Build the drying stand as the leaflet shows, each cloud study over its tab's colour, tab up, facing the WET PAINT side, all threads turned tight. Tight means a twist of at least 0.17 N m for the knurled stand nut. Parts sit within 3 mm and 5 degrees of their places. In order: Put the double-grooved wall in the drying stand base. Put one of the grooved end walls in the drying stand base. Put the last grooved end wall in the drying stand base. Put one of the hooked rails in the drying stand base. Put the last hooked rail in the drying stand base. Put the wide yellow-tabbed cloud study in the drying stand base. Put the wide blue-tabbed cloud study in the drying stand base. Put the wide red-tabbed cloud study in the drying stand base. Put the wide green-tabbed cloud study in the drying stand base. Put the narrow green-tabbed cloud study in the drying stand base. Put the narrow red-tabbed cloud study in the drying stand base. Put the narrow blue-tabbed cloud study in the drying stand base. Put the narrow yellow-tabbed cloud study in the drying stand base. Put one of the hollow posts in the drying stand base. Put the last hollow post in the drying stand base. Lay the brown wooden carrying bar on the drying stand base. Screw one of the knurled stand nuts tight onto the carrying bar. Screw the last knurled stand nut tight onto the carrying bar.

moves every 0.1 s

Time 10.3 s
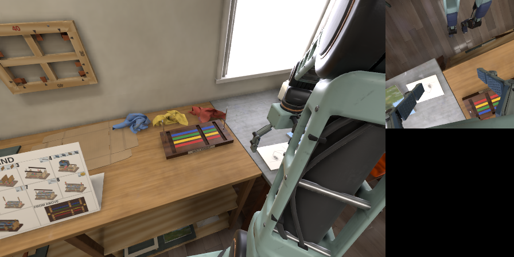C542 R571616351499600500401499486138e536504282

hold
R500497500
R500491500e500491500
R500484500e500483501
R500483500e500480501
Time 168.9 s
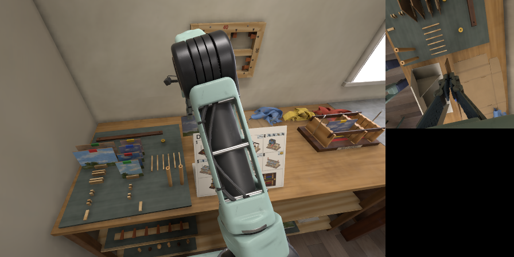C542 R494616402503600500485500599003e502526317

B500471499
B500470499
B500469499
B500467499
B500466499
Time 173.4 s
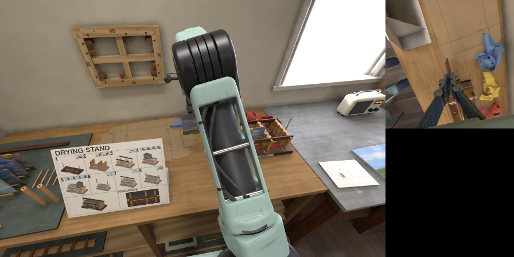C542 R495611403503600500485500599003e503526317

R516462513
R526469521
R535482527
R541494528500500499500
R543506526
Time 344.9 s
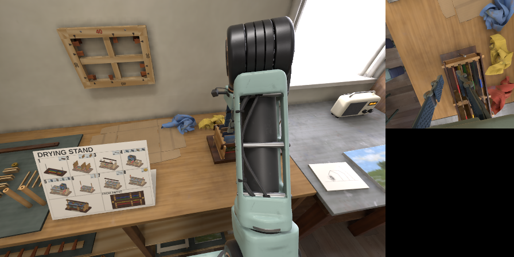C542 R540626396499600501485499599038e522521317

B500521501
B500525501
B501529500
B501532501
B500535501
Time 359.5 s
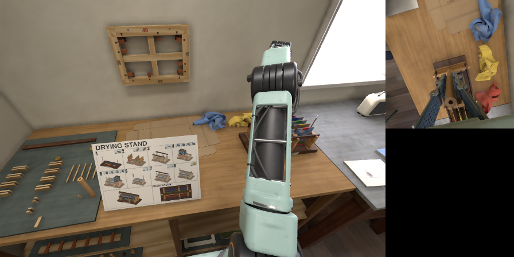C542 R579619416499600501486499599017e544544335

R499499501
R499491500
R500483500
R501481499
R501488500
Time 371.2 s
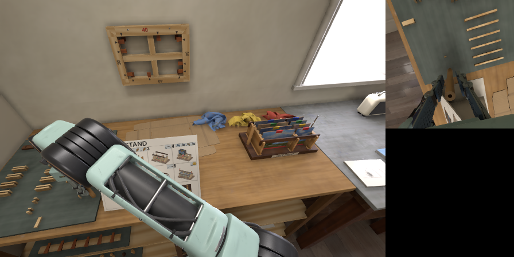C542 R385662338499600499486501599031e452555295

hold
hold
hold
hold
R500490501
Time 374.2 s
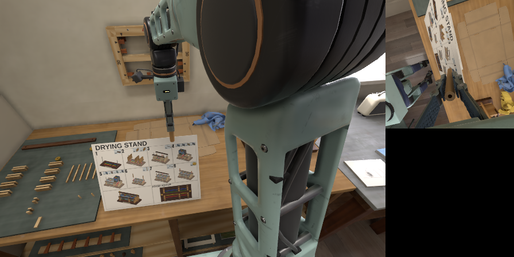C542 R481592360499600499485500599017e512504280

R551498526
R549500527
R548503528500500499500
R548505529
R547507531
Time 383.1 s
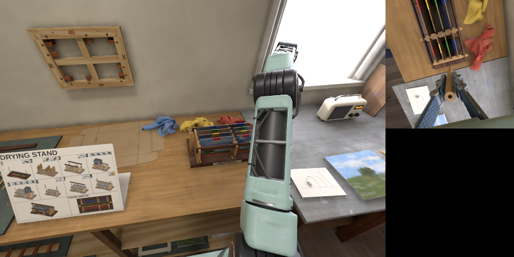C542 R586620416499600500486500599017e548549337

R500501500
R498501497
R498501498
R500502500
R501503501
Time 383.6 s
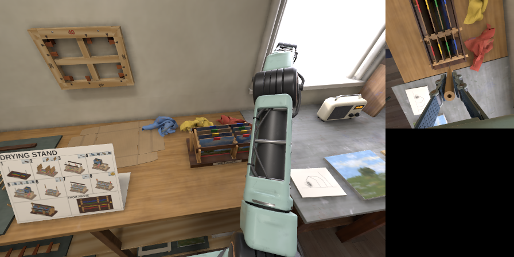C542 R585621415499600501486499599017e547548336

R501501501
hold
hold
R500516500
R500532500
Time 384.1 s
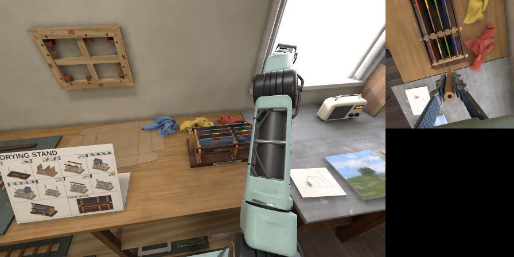C542 R586624415499600500486499599017e547549337

R500542501
R500544501
R500545500
R500545500
R500539500
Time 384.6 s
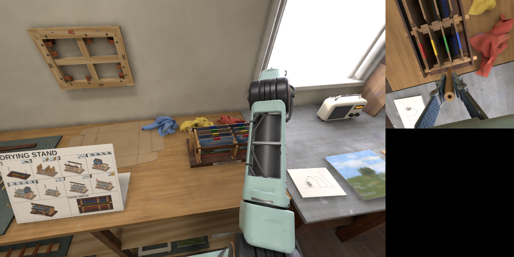C542 R586648415499600500486500599017e547555340

R500532500
R500523500
R500515500
R500507500
hold
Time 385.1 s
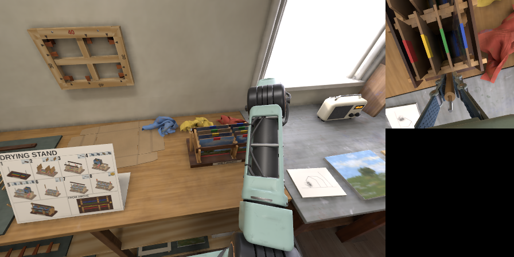C542 R585659415499600500487500599017e547560342

hold
R500500500500500500521
hold
hold
hold
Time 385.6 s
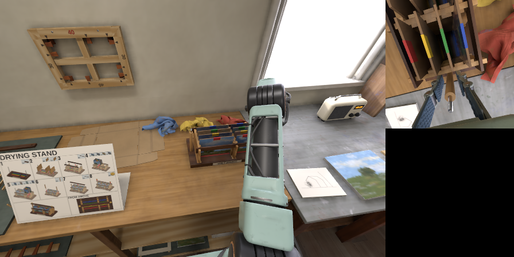C542 R585659415499600500487500599038e547560342

hold
hold
R500490500
R500473500
R500456500
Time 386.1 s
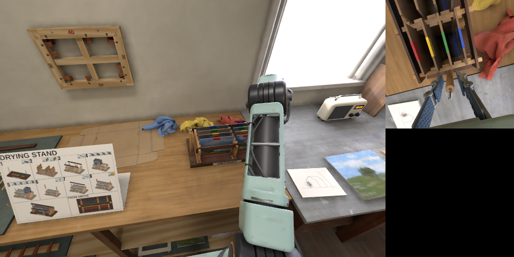C542 R585651415499600501487499599038e547557341

R500448500
R500446500
R499444500
R491450502500496500540
R477458507502490500540
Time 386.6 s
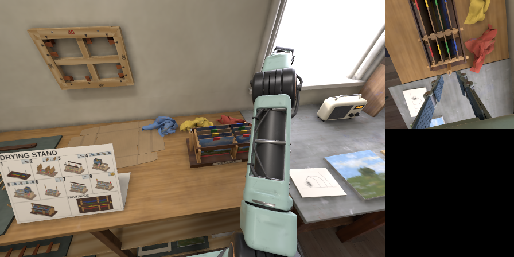C542 R583623416499600501482498598041e546548337

R464474511503486500540
R457490513503483500540
R456504513503482500532
R455512514504481500500
R454515514505481499500
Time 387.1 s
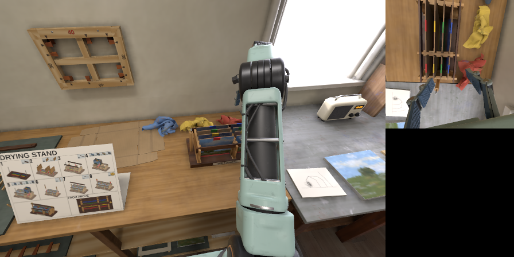C542 R560621423498600508452492587090e536541335

R455518514505482499500e477497500
R455521514505482499500
R455522514505482499500
R454523514504482498500
R455525514504482498500
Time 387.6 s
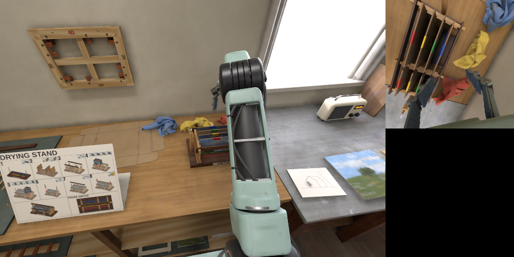C542 R535633431497599515425488565090e525542336

R455526514505482498500
R455526514506482498500
R455525514505482497500
R454526514505482497500
R455526514505482497500
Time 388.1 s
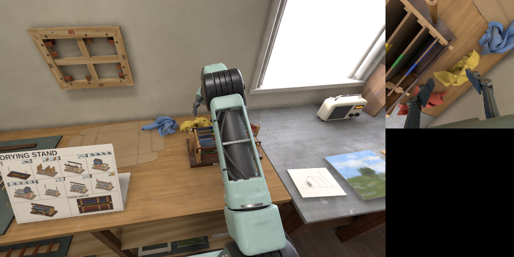C542 R511647438496597523407488535090e516549339

R455526513506482496500
R455526513506483496500
R454526514505483496500
R455525514505483496500
R454526514506482495500
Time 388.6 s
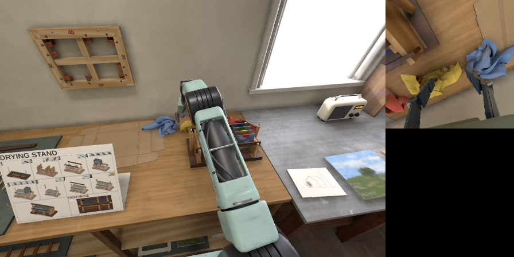C542 R489660445495595529400493505090e505563343

R458524513506484495500
R463522511505486496500
R474515508503490498500
R488507504502495499500
hold
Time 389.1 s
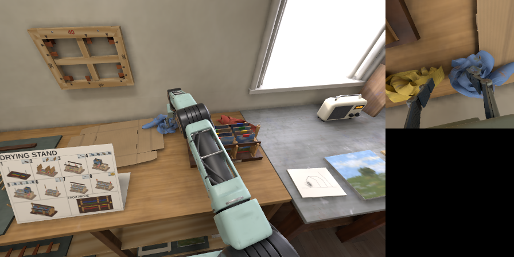C542 R473669450494594535401500483090e499578344

hold
hold
hold
hold
R501500500
hold
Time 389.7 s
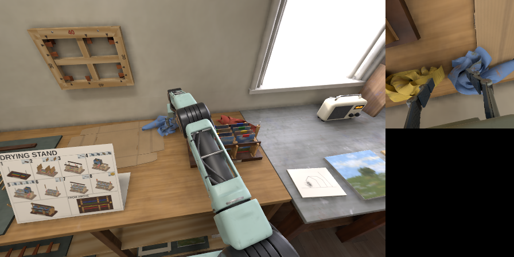C542 R473669450494593535401500483090e499577344

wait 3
B500501500
B500503500
B500505500
B500506500
B500507500
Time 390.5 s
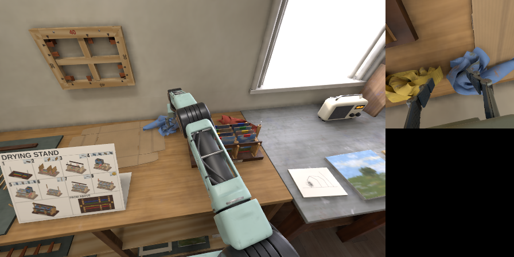C542 R473669450494593535401500483090e499577344

B500508500
B500510500
B500512500
B500513500
B500514500
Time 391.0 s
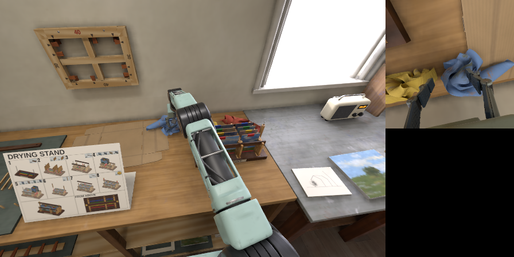C542 R473669450494593535401500483090e498577344

B500515500
B500517500
B500518500
B500519500
B501521500
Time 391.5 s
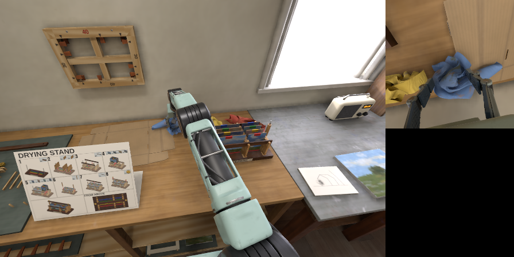C542 R473669450494593535401500483090e499577344

B501522500
B500523500
B500524500
B500526500
B500527500
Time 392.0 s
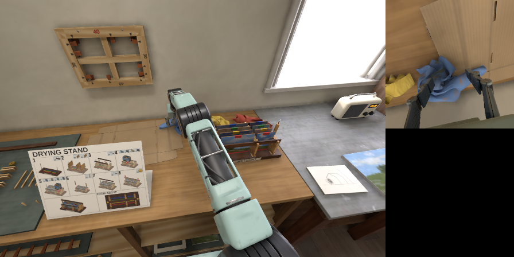C542 R473669450494593535401500483090e499577344

B500528500
B500529500
B500530500
B500531500
B501532500
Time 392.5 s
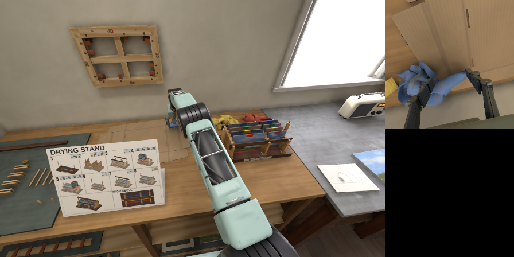C542 R473669450494593535401500483090e499577344

B501533500
B500533500
B500535500
B500535500
B500536500
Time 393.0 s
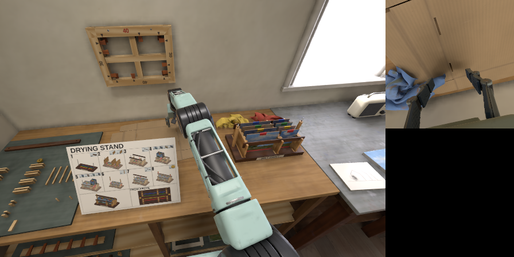C542 R473669450494593535401500483090e499577344

B500537500
B500538500
B501538500
B501538500
B500539500
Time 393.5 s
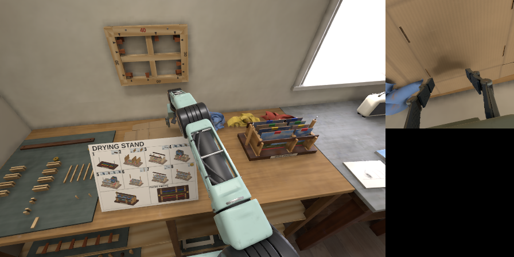C542 R473669450494593535401500483090e499577344

B500540500
B500540499
B500540499
B500540500
B501541500
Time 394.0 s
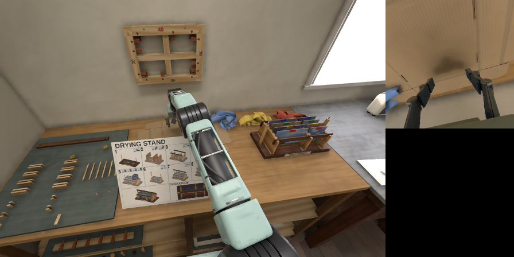C542 R473669450494593535401500483090e499577344

B501542500
B500542500
B500542500
B500541500
B500541500
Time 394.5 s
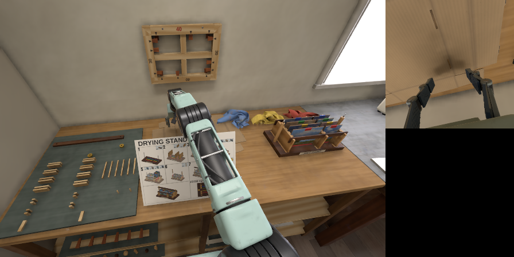C542 R473669450494593535401500483090e499577344

B500541500
B501542500
B501542500
B500541500
B500541500
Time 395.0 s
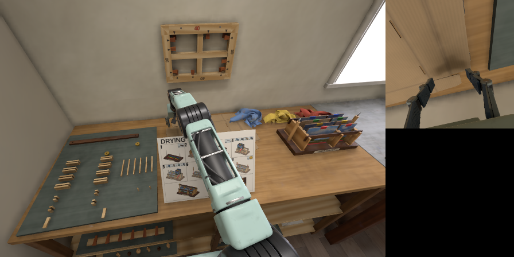C542 R473669450494593535401500483090e499577344

B500541500
B500540500
B500540500
B500540500
B501539500
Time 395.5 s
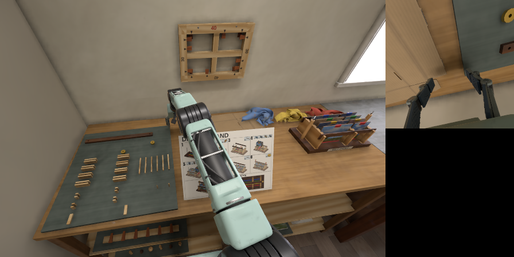C542 R473669450494593535401500483090e499577344

B501538500
B500537500
B500538500
B500537500
B500536500
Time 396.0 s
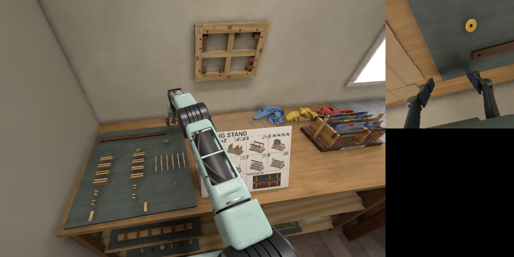C542 R473669450494593535401500483090e499577344

B500536500
B500535500
B501534500
B501533500
B500532500
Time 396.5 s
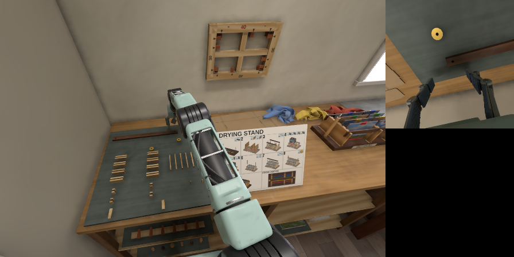C542 R473669450494593535401500483090e499577344

B500530500
B500530500
B500529500
B500528500
B500526500
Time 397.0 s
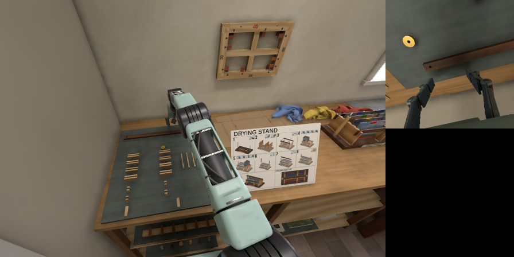C542 R473669450494593535401500483090e499577344

B500525500
B500524500
B501523500
B501523500
B500521500
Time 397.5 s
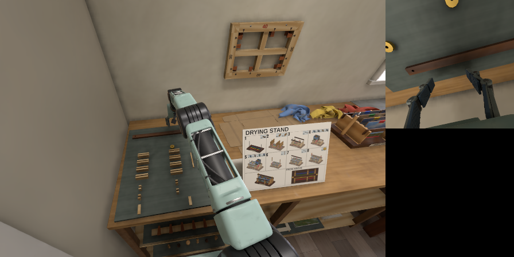C542 R473669450494593535401500483090e499577344

B500520500
B500518500
B500517500
B500516500
B500514500
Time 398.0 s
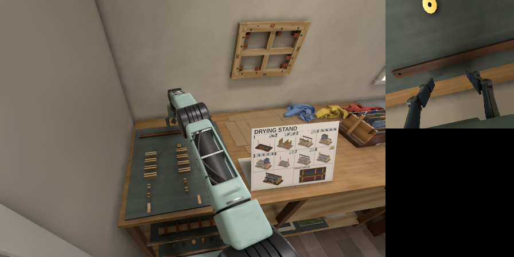C542 R473669450494593535401500483090e499577344

B500513500
B500511500
B500510499
B500509500
B500508500
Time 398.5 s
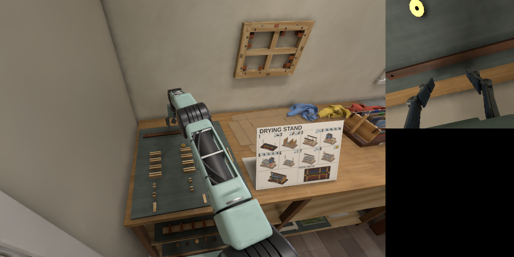C542 R473669450494593535401500483090e499577344

B500506500
B500504500
B500502500
hold
hold
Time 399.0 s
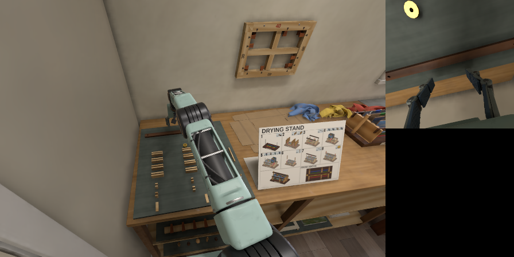C542 R473669450494593535401500483090e499577344

R496502499
R493505499499500501500
R494504499
hold
hold
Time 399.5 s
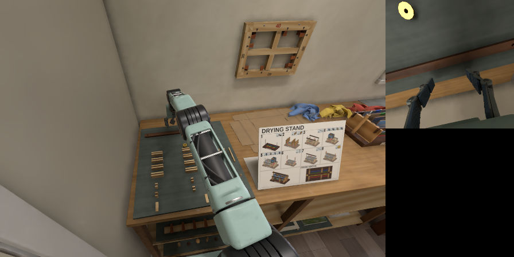C542 R471671449493594534401499484090e498579344

hold
R500511500
R501521499500501499500
R501520495
R501509490500500500500
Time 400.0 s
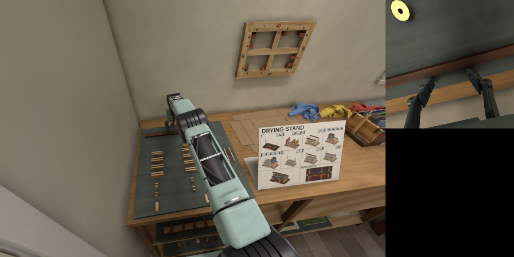C542 R471677448494594534401500484090e498582344

R503501482
R505500473
R505501468
R505500468
R505501473
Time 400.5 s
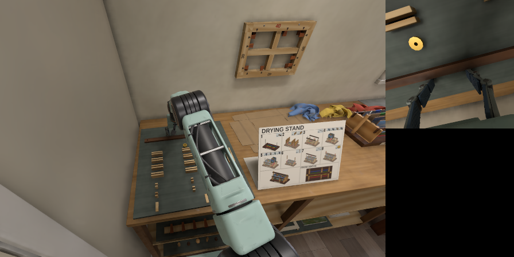C542 R473677435494594535401499484090e496563340

R504500481
R502496490
R500489497
R499477501499502500500
R500469500498505501500
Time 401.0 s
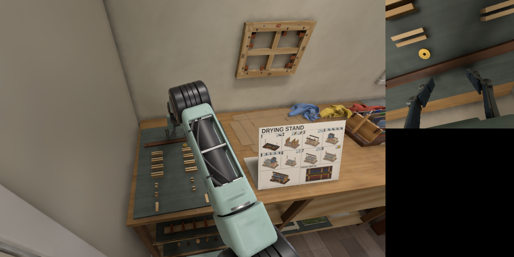C542 R474672430494594534401499485090e496555337

R499468498496512504500
R499474497494520506500
R498484497493525507500
R498494496493526507500
R499500496493526506500
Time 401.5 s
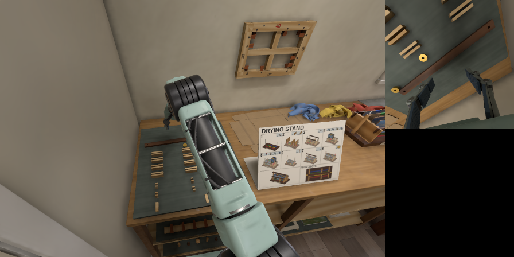C542 R474661428495596526403489522090e494552334

R499503496493525505500
R498505496493525505500
R498506496493526504500
R498506497493526504500
R499507496493526503500
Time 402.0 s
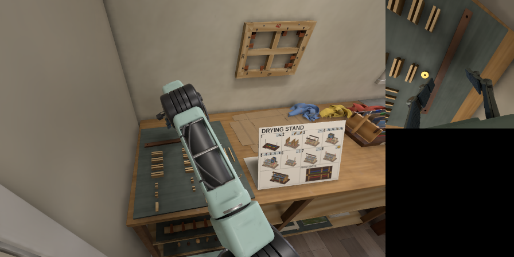C542 R473663426497599515426488566090e491560337

R499508496494526502500
R498508496494527502460
R499507496494527501460
R500507496494526501460
R499507497494523501466
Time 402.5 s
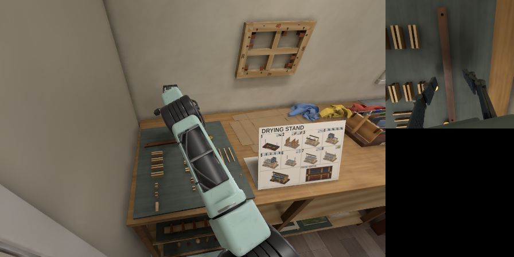C542 R472667424499600504467496594067e490570339

R499505498495519500500
R499503499498511500500
hold
R500500499500500500500
R500500500
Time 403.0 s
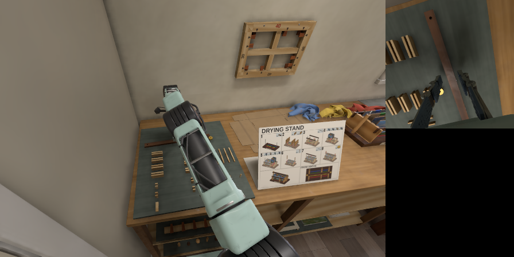C542 R472668423499600500484500599046e491575341

hold
hold
R501510500500497500500
R501519501500495500500
R500520501
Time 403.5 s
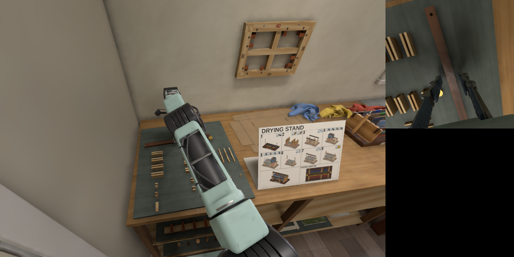C542 R472671423499600499481500598046e491578342

R500515501
R500510500
R500505500
R500502500
R500501500
